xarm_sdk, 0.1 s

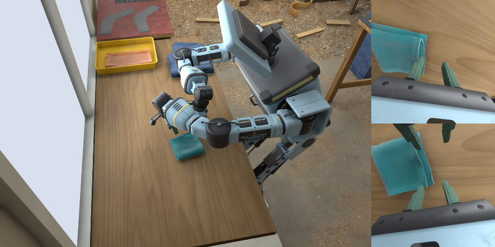R 420 -48 62, 22 2 -98, 6 -100 -1, 44. L 517 -60 61, -24 -2 -97, 5 -100 1, 44. Base. Camera 741 886 1198, -19 -63 -75, -96 29 0
right.set_servo_cartesian([420.5, -48.2, 62.2, -179.4, -12.5, 3.2])
right.set_gripper_position(338)
left.set_servo_cartesian([517.3, -59.6, 60.6, 179.6, 14.2, 2.9])
left.set_gripper_position(336)
base.move(0.0, 0.0, 0.0)

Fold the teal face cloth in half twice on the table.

right.set_servo_cartesian([417.5, -47.3, 62.2, -179.6, -13.0, 3.2])
left.set_servo_cartesian([514.9, -57.0, 60.6, 180.6, 13.9, 3.1])
base.move(0.0, 0.2, 0.0)
